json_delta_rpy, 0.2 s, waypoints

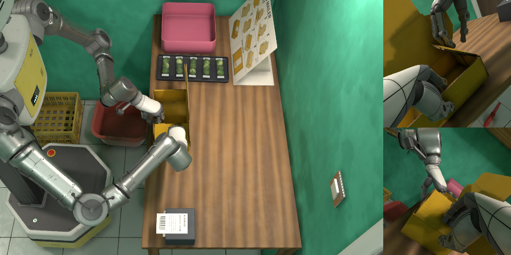R 617 -53 908, -1 28 -96, -8 96 28, 26, tips 15 30 134, 25 71 135, 7 72 135, -11 72 131. L 527 70 845, 9 -1 -100, -99 13 -9, 0, tips 17 -40 133, 29 -56 135, 7 -53 134, -11 -51 130. Base. Camera 668 -899 2418, 1 52 -85, 100 4 4

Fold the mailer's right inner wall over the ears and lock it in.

{"right": {"position": {"x": 2.4, "y": 17.1, "z": -8.9}, "rotation": {"roll": -11.5, "pitch": -0.6, "yaw": 0.8}, "grip": 0.26, "thumb": {"thumb_x": -0.1, "thumb_y": -0.2, "thumb_z": 0.5}, "index": {"index_x": -0.4, "index_y": 0.8, "index_z": 0.4}, "middle": {"middle_x": 0.2, "middle_y": 2.4, "middle_z": 1.0}, "ring": {"ring_x": -0.1, "ring_y": 1.3, "ring_z": 0.0}}, "left": {"position": {"x": -1.3, "y": -0.8, "z": -3.0}, "rotation": {"roll": -0.6, "pitch": 0.2, "yaw": -0.6}, "grip": 0.01, "thumb": {"thumb_x": -8.7, "thumb_y": -24.4, "thumb_z": -9.9}, "index": {"index_x": -8.0, "index_y": 16.9, "index_z": -8.7}, "middle": {"middle_x": -0.4, "middle_y": 4.2, "middle_z": -2.1}}, "base": {"forward": 0.1, "left": 0.2, "turn_left": 0.1}}
